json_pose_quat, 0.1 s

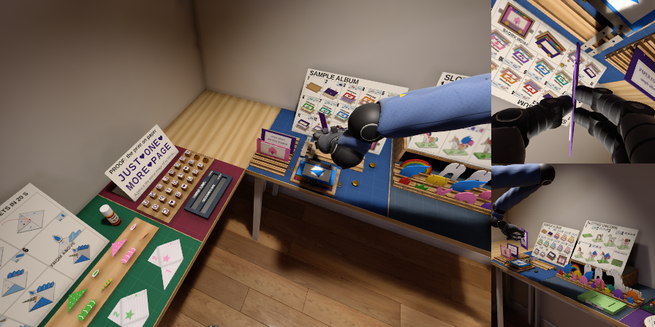R 795 -242 1016, 85 -9 -51, -11 93 -35, 0, tips 0 -10 176, 15 9 177, -15 9 177. Base. Camera 135 -1 1588, 66 6 -75, 9 -100 -1
{"arm": {"position": [0.795, -0.242, 1.016], "rotation": [0.477, -0.133, 0.860, -0.127], "gripper": 0.000, "thumb": [0.000, -0.010, 0.176], "index": [0.015, 0.009, 0.177], "middle": [-0.015, 0.009, 0.177]}, "base": [0.000, 0.000, 0.000]}

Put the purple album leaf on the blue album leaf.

{"arm": {"position": [0.779, -0.245, 0.994], "rotation": [0.499, -0.217, 0.812, -0.209], "thumb": [0.000, 0.013, 0.163], "index": [0.015, -0.009, 0.168], "middle": [-0.015, -0.009, 0.168]}}
